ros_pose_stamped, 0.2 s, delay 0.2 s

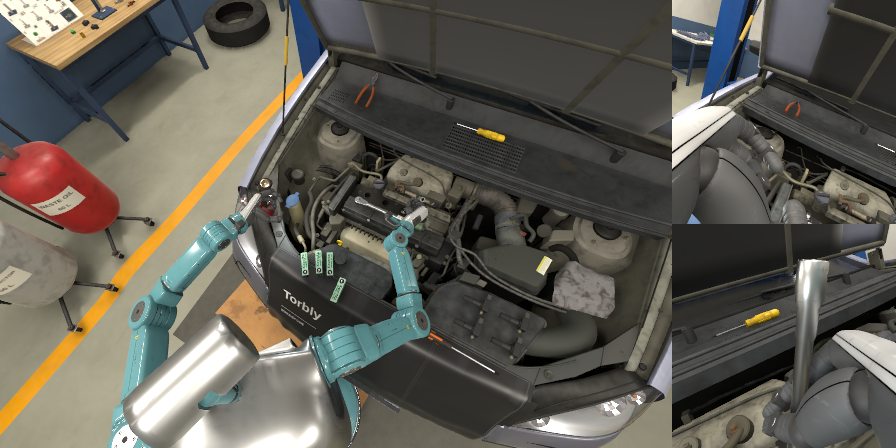R 495 -711 946, 86 -31 -42, -24 -95 20, 0, tips 14 40 124, 20 49 125, 6 45 63. L 531 -236 1168, -21 -86 -46, -96 27 -7, 18, tips 18 -24 107, 17 -70 108, 7 -43 74. Base. Camera -35 -242 2006, 46 -13 -88, -38 -92 -7
right_pose: {position: {x: 0.4946, y: -0.7107, z: 0.9458}, orientation: {x: 0.840, y: -0.052, z: 0.519, w: 0.152}}
right_gripper: {position: 0.0000}
right_thumb: {thumb_x: 0.0142, thumb_y: 0.0404, thumb_z: 0.1240}
right_index: {index_x: 0.0202, index_y: 0.0486, index_z: 0.1248}
right_middle: {middle_x: 0.0063, middle_y: 0.0449, middle_z: 0.0632}
left_pose: {position: {x: 0.5311, y: -0.2360, z: 1.1676}, orientation: {x: 0.503, y: -0.690, z: 0.336, w: 0.397}}
left_gripper: {position: 0.0175}
left_thumb: {thumb_x: 0.0175, thumb_y: -0.0240, thumb_z: 0.1066}
left_index: {index_x: 0.0171, index_y: -0.0697, index_z: 0.1078}
left_middle: {middle_x: 0.0066, middle_y: -0.0432, middle_z: 0.0740}
base: {forward: 0.0000, left: 0.0000, turn_left: 0.000}

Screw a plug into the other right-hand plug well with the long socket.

right_pose: {position: {x: 0.5568, y: -0.6548, z: 0.9442}, orientation: {x: 0.864, y: 0.019, z: 0.470, w: 0.182}}
right_thumb: {thumb_x: 0.0166, thumb_y: 0.0523, thumb_z: 0.1200}
right_index: {index_x: 0.0190, index_y: 0.0396, index_z: 0.1218}
right_middle: {middle_x: 0.0063, middle_y: 0.0444, middle_z: 0.0638}
left_pose: {position: {x: 0.5317, y: -0.2359, z: 1.1673}, orientation: {x: 0.503, y: -0.690, z: 0.337, w: 0.397}}
left_gripper: {position: 0.0181}
left_thumb: {thumb_x: 0.0174, thumb_y: -0.0239, thumb_z: 0.1066}
left_index: {index_x: 0.0172, index_y: -0.0693, index_z: 0.1078}
left_middle: {middle_x: 0.0066, middle_y: -0.0438, middle_z: 0.0733}
